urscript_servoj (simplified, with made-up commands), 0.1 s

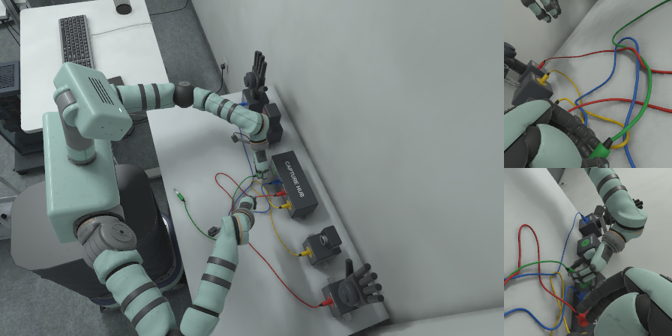R joints 57 90 -32 127 105 -55 3, 496 -221 942, 30 -1 -95, 46 88 14, 23, tips 13 22 104, 18 57 105, 3 57 105. L joints 88 26 -56 65 115 -78 -21, 597 -51 843, 4 0 -100, 1 100 0, 8, tips 14 -28 104, 18 -50 105, 4 -48 105. Torso joints 150. Base. Camera 305 -552 1872, 23 45 -86, 94 -33 8
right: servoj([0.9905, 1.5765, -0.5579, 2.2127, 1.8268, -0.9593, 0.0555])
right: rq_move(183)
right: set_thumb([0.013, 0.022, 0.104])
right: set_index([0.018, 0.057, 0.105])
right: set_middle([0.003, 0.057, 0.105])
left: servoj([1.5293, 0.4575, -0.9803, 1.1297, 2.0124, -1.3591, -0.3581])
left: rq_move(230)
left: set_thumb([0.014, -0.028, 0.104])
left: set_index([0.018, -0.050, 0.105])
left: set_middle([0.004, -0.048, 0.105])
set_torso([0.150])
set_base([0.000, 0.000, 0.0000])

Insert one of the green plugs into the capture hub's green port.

right: servoj([0.9904, 1.5758, -0.5582, 2.2117, 1.8278, -0.9596, 0.0547])
right: rq_move(184)
right: set_thumb([0.013, 0.021, 0.105])
left: servoj([1.5304, 0.4561, -0.9790, 1.1251, 2.0095, -1.3592, -0.3667])
left: rq_move(255)
left: set_thumb([0.015, -0.046, 0.097])
left: set_index([0.017, -0.038, 0.101])
left: set_middle([0.004, -0.041, 0.102])
set_base([0.000, 0.000, -0.0002])
